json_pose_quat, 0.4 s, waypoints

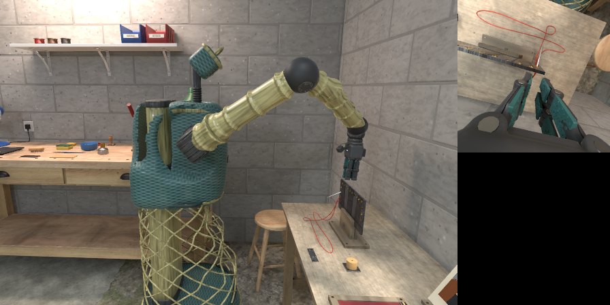R 771 -123 938, -4 1 -100, 0 100 1, 18. Base. Camera 265 -1426 1326, -4 98 -22, 100 4 0
{"arm": {"position": [0.771, -0.123, 0.938], "rotation": [0.021, -0.002, -1.000, -0.004], "gripper": 0.018}, "base": [0.000, 0.000, 0.000]}

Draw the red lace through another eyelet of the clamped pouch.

{"arm": {"position": [0.706, -0.123, 0.947], "rotation": [-0.005, -0.002, -1.000, -0.002]}}
